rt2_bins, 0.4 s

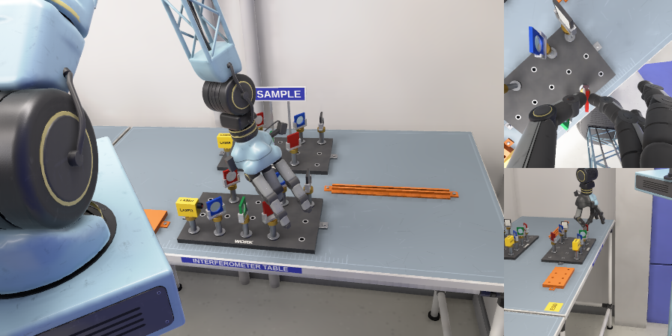R 491 326 136, 23 -5 -97, 12 -99 8, 0, tips 0 -14 175, 30 95 176, 0 9 178, -30 95 176. Base. Camera 131 -454 737, 33 79 -52, 90 -43 -10

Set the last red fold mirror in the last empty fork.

0 127 128 122 128 128 128 255 128 121 131 128 128 128 128 139 134 128 128 128 128 128 128
